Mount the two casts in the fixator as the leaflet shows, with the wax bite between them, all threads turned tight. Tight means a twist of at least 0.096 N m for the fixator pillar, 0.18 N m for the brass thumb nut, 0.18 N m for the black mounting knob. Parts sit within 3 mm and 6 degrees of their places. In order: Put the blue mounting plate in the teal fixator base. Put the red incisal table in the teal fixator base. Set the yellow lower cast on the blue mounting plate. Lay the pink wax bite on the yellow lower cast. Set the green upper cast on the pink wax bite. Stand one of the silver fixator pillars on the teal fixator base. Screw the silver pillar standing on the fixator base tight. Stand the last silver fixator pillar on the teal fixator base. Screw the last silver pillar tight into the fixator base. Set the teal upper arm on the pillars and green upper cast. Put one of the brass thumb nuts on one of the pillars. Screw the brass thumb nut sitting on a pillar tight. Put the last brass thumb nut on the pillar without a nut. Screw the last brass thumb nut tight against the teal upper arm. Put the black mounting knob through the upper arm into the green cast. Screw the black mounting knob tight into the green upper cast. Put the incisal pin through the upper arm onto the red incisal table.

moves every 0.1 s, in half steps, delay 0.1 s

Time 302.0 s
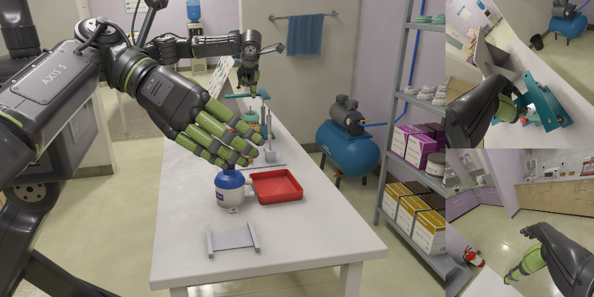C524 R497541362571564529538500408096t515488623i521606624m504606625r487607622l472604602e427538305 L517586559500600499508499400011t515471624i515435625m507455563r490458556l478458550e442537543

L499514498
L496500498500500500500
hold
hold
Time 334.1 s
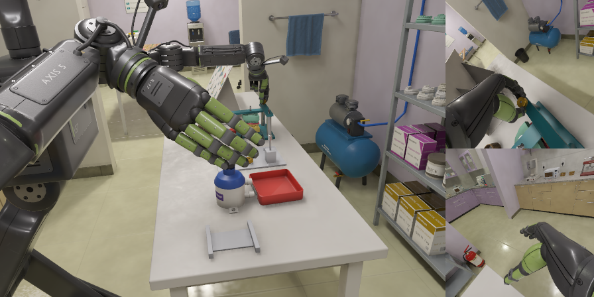C524 R497541362571564529538500408096t515488623i521606624m504606625r487607622l472604602e427538305 L528595573499600501478501402017t510470624i526439625m511435626r491458562l479459556e445543539

Lt498503500i504498500m502496499
Lt498504500i504497500m501496499
Lt501504500i501495500m497497500
Lt508503500i495493500m491501500
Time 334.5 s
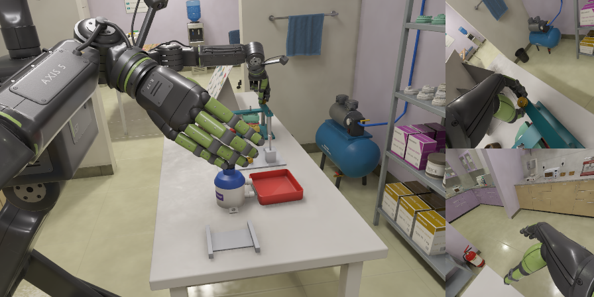C524 R497541362571564529538500408096t515488623i521606624m504606625r487607622l472604602e427538305 L527595573499600501478501402022t507472624i531439625m513432625r491458562l479459556e445543539

Lt514501500i489493500m488505500
Lt514499500i488495500m490507500
Lt508495500i492500500m495507500
Lt501489498i496506499m501508499
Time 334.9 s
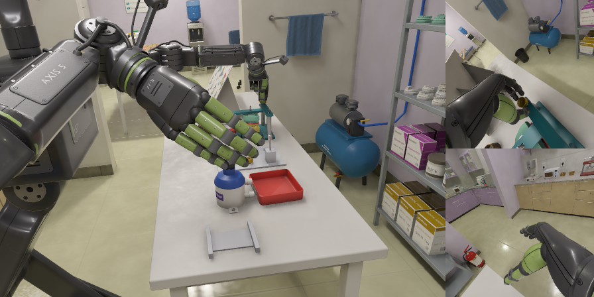C524 R497541362571564529538500408096t515488623i521606624m504606625r487607622l472604602e427538305 L528595573499600501478501402026t520474624i521431625m500435625r491458562l479459556e445543539

Lt497484497i499511499m504509498
Lt493486496i501512498
Lm503505498
Lt493487496i502510497m503505498
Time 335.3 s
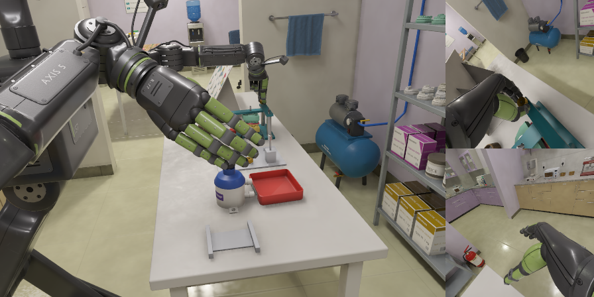C524 R497541362571564529538500408096t515488623i521606624m504606625r487607622l472604602e427538305 L528595573499600501478501402017t522469624i517435625m501440625r491458562l479459556e445543539

Lt493486496i503510498m503504498
Lt493485495i503511497m504504497
Lt494484495i504511497m504505497
Lt495483495i503511497m504506497
